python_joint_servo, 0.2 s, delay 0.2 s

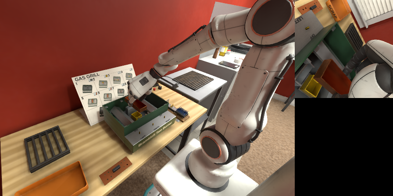R joints 16 -3 128 -112 -63 51, 518 9 944, 43 -7 -90, 3 100 -6, 28, tips 22 33 177, 22 100 178, 9 64 89, -14 61 80, -31 59 72. Torso joints 459. Base. Camera 37 399 1401, 58 -58 -57, -67 -74 7
arm.servo_j([0.287, -0.048, 2.242, -1.948, -1.092, 0.891])
arm.gripper.move(0.028)
arm.move_thumb(0.022, 0.033, 0.177)
arm.move_index(0.022, 0.100, 0.178)
arm.move_middle(0.009, 0.064, 0.089)
arm.move_ring(-0.014, 0.061, 0.080)
arm.move_little(-0.031, 0.059, 0.072)
torso.move(0.459)
base.move(0.000, 0.000, 0.000)

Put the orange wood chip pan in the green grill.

arm.servo_j([0.301, 0.014, 2.282, -1.933, -1.017, 0.779])
arm.gripper.move(0.012)
arm.move_thumb(0.023, 0.050, 0.173)
arm.move_index(0.024, 0.083, 0.175)
arm.move_ring(-0.014, 0.062, 0.079)
arm.move_little(-0.030, 0.059, 0.072)
